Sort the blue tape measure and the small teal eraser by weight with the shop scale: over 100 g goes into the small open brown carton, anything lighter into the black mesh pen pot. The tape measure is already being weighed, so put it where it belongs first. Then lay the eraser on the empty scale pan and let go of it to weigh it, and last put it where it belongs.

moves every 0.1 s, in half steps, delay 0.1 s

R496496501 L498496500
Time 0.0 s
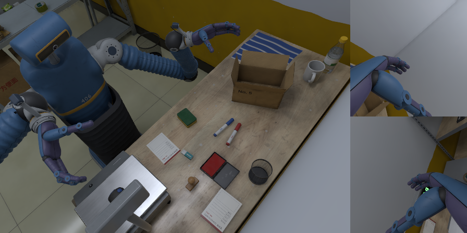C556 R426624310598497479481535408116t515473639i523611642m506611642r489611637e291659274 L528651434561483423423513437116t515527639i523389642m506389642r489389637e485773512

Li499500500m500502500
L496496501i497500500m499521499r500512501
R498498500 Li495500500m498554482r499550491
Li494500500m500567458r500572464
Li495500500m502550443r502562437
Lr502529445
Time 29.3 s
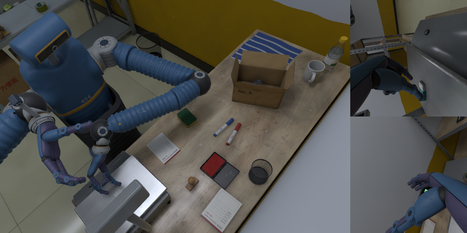C556 R426623310598497479481535408116t515473639i523611642m506611642r489611637e291658274 L408723315546567442579498561024t516487645i515432642m506465577r491469570e499706430

L516530481
L510524489
L503512497
hold
L500498502
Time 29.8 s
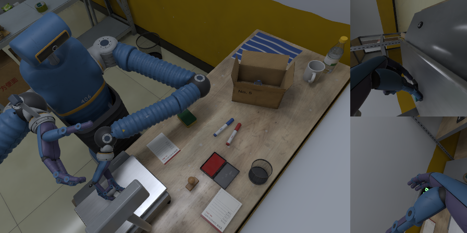C556 R426623310598497479481535408116t515473639i523611642m506611642r489611637e291658274 L410729312547567442579498562024t515487644i515432642m506465578r491469570e499710430

Li501499500
Li500502500m501501502
L502498501t499495500i500506500
L502498500t499492500i500509500
Lt499489500i500511500
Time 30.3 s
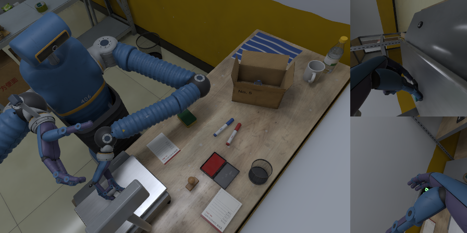C556 R426623310598497479481535408116t515473639i523611642m506611642r489611637e291658274 L411729312547567442579498562022t516486644i514435642m506465578r491469570e499710430

Lt499488500i501506500
Lt499488500i501506500
Lt499493500i501508497
Lt499488500i502515494m500502498r500499497
L500498502t500481500i503520491m500500496r500500496
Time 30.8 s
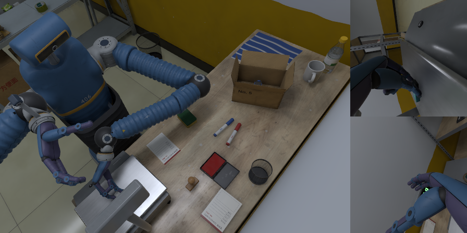C556 R426623310598497479481535408116t515473639i523611642m506611642r489611637e291658274 L411729311547567442579498562012t516480644i515443642m507464578r491469570e499710430

L501486504m500500496r500500496
L501472504t500480500i502518493m500500496r500499496
L500456502t500484500i501516494m500500496r500499496
L499450502t500491500i500510496
L499464502t500494500i500509497m500500496r500499497
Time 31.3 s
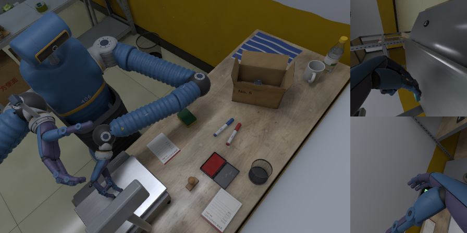C556 R426623310598497479481535408116t515473639i523611642m506611642r489611637e291658274 L411723311547567442579498562010t516478645i516443642m506463574r491467563e499707430

Lt500493500r500499497
Lm501500496r500499497
Lm501500496r500499497
hold
Lr500498498
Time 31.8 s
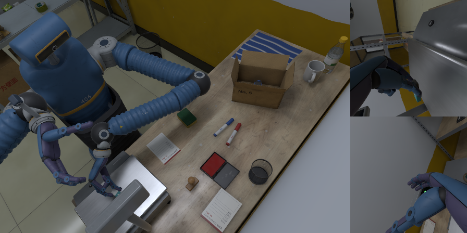C556 R426624310598497479481535408116t515473639i523611642m506611642r489611637e291658274 L411720311547567442579498562012t517479645i515443642m507462570r491466559e499704429

L499496504
L501496506
hold
hold
hold
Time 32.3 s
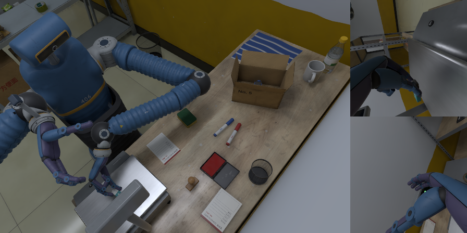C556 R426623310598497479481535408116t515473639i523611642m506611642r489611637e291658274 L411720312547567442579498562012t517479645i515443642m507462570r491464557e499704430

L514470507497488503500e503488503
L535442514493476506500
L559432520491468506500
L579440525491466506500
L589450527494464508500
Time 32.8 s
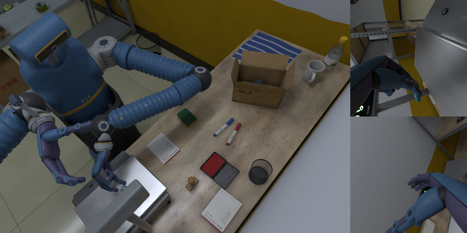C556 R426623310598497479481535408116t515473639i523611642m506611642r489611637e291658274 L421710315554566448566504575012t517479645i515443642m507462570r491464557e501700432

L591458524496462509500
L587470519497462511500t498491500m500500497e515492533
L585476517497464511500t499489500i502512496
L583482516497466513500t498491500i501510496
L582486514498466515500t499493500i501509497
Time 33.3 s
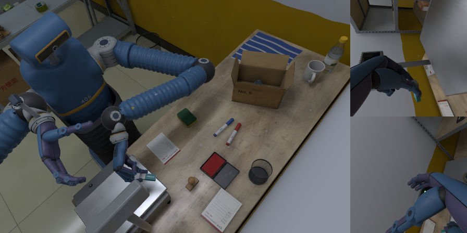C556 R426624310598497479481535408116t515473639i523611642m506611642r489611637e291659274 L445702321561571466537513592011t516479645i515443643m507462569r491464557e505698442

L580492513496466516500m500501497
L579494511496466516500
L579496511496466517500e505512519
L579498511494466518500e505512521
L579500511492468518500e506516523
